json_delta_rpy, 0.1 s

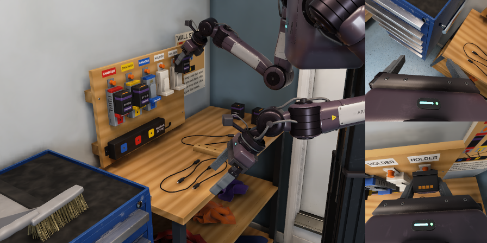R 523 -476 361, 58 -34 -74, -51 -86 1, 56. L 367 307 225, 65 -1 -76, 1 -100 1, 110. Base. Camera 363 1141 719, 10 -92 -37, -100 -9 -3

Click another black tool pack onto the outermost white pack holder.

{"right": {"position": {"x": 0.5, "y": 0.5, "z": -5.1}, "grip": 0.42}}
